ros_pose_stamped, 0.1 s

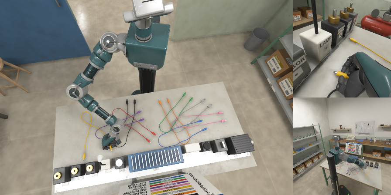R 550 -149 -4, 36 20 -91, 48 -88 0, 1, tips 18 34 106, 19 56 108, 7 44 67, -10 40 60, -21 40 54. Base. Camera 597 105 1142, -38 -6 -92, -18 98 1
pose: {position: {x: 0.5497, y: -0.1494, z: -0.0040}, orientation: {x: -0.948, y: -0.240, z: -0.202, w: 0.053}}
gripper: {position: 0.0009}
thumb: {thumb_x: 0.0178, thumb_y: 0.0343, thumb_z: 0.1058}
index: {index_x: 0.0190, index_y: 0.0564, index_z: 0.1078}
middle: {middle_x: 0.0065, middle_y: 0.0439, middle_z: 0.0675}
ring: {ring_x: -0.0096, ring_y: 0.0402, ring_z: 0.0599}
little: {little_x: -0.0208, little_y: 0.0395, little_z: 0.0542}
base: {forward: 0.0000, left: 0.0000, turn_left: 0.000}

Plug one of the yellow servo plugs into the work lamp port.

pose: {position: {x: 0.5500, y: -0.1492, z: -0.0049}, orientation: {x: -0.948, y: -0.240, z: -0.202, w: 0.053}}
gripper: {position: 0.0003}
thumb: {thumb_x: 0.0188, thumb_y: 0.0423, thumb_z: 0.1023}
index: {index_x: 0.0206, index_y: 0.0474, index_z: 0.1033}
middle: {middle_x: 0.0065, middle_y: 0.0439, middle_z: 0.0645}
ring: {ring_x: -0.0096, ring_y: 0.0402, ring_z: 0.0586}
little: {little_x: -0.0206, little_y: 0.0397, little_z: 0.0527}
